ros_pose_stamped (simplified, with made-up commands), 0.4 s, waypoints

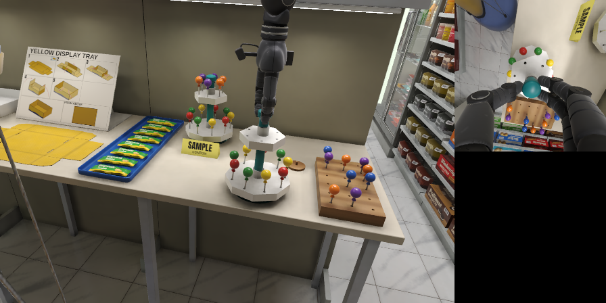R 303 -676 205, 1 0 -100, 97 -24 1, 25, tips 0 -24 176, 15 23 178, -15 24 178. Base. Camera -384 -432 464, 87 -19 -46, -19 -98 5
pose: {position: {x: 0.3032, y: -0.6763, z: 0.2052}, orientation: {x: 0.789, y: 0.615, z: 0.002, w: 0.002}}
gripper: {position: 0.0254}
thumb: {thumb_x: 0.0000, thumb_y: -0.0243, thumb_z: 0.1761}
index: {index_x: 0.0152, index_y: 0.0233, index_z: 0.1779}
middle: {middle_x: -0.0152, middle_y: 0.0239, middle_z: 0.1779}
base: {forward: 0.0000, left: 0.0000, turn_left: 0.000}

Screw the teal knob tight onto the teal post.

pose: {position: {x: 0.3046, y: -0.6763, z: 0.2044}, orientation: {x: 0.934, y: 0.358, z: 0.003, w: -0.001}}
gripper: {position: 0.0107}
thumb: {thumb_x: 0.0000, thumb_y: -0.0186, thumb_z: 0.1741}
index: {index_x: 0.0152, index_y: 0.0184, index_z: 0.1763}
middle: {middle_x: -0.0152, middle_y: 0.0190, middle_z: 0.1762}
